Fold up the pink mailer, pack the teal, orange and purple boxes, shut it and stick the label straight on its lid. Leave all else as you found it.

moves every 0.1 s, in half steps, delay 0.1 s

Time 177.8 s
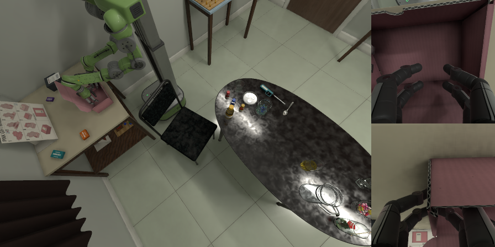C569 R262763442461587469562500421003t518491642i518510642m482510643r482491642e330722524 L278754407500600500546500411035t518524647i518473646m482475646r482525647e350705432

L480456522500556500500t500495500i500505500m500505500r500495500
L476466523500556500500t500495500i500505500m500505500r500495500
R500500500 L473476526500556500500t500495500i500505500r500495500
Rt500511495i500480489m500474483r500524487 L472482528500556500500t500495500i500505500m500505500r500495500
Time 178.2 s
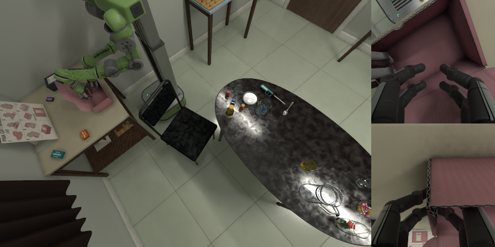C569 R262763442461587469562500421004t519490643i518510643m482510643r482490643e330722524 L273745411500600500507500400023t518518647i518479646m482481646r482519647e346700433

Rt500514493i500477487m500470480r500527484 L471488533500556500500t500495500i500505500m500505500r500495500
Rt500516491i500473483m500467476r500531480 L469494534500556500500t500495500i500505500r500495500
Rr500530481 L468496536500556500500t500495500i500505500m500505500r500495500
Ri500474484 L468498536500556500500t500495500i500505500m500505500r500495500
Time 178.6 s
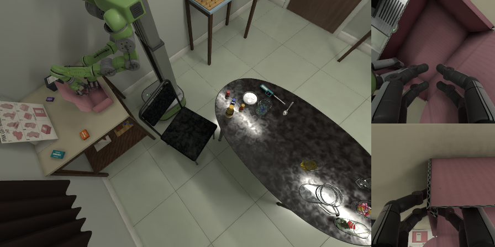C569 R262763442461587469562500421003t518491642i518510642m482509643r482491642e330722524 L266743418500600500467500406011t518512647i518485647m482486646r482514647e340699434

Rt500515492 L468502536500556500500t500495500i500505500m500505500r500495500
L468508538501556502500t500495500i500505500m500505500r500494500
L470512537501550502500t500496500i500505500m500505500r500494500
L477514533501542502500i500505500m500505500
